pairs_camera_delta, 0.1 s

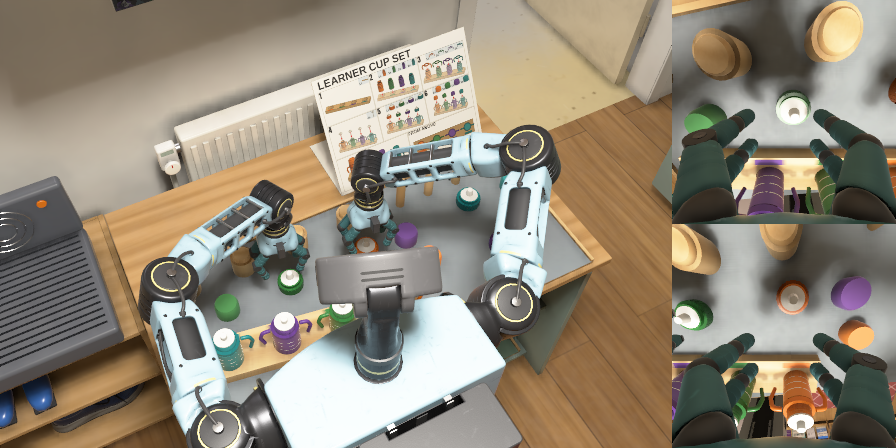R 69 32 1538, 2 60 80, 96 -25 16, 60, tips 19 -38 131, 19 38 131, -19 38 131, -19 -38 131. L -121 87 1552, 2 60 80, 96 -24 15, 60, tips 19 38 131, 19 -38 131, -19 -38 131, -19 38 131. Base. Camera 1403, -3 -59 -81

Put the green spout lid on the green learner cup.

R: position x=+55 y=-30 z=+31 rotation rx=+0.3 ry=+0.4 rz=-0.2 grip=+1 index index_x=+0 index_y=+1 index_z=+0 ring ring_x=+0 ring_y=+0 ring_z=+0 | L: position x=+16 y=+1 z=+7 rotation rx=+0.3 ry=+0.1 rz=-0.1 grip=-1 thumb thumb_x=+0 thumb_y=+0 thumb_z=+0 index index_x=+0 index_y=+0 index_z=+0 middle middle_x=+0 middle_y=-1 middle_z=+0 ring ring_x=+0 ring_y=+1 ring_z=+0 | base forward=+0 left=+0 turn_left=+0.0
